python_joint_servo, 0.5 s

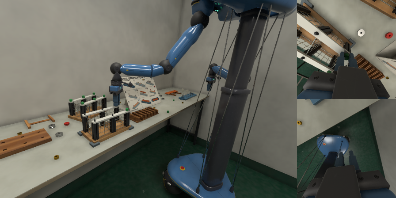R joints 0 -18 126 0 -107 -14, 319 -215 165, 1 0 -100, 25 -97 1, 19. L joints 87 29 64 0 -92 -27, 106 741 136, -1 0 -100, 87 -50 -1, 17. Torso joints 820. Base. Camera -738 840 439, 89 -34 -30, -33 -94 7
right.servo_j([-0.005, -0.315, 2.191, -0.004, -1.870, -0.252])
right.gripper.move(0.019)
left.servo_j([1.518, 0.501, 1.111, -0.007, -1.610, -0.472])
left.gripper.move(0.017)
torso.move(0.820)
base.move(0.000, 0.000, 0.000)

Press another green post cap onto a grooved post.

right.servo_j([-0.006, -0.315, 2.191, -0.004, -1.870, -0.250])
left.servo_j([1.518, 0.504, 1.095, -0.007, -1.597, -0.471])
left.gripper.move(0.032)
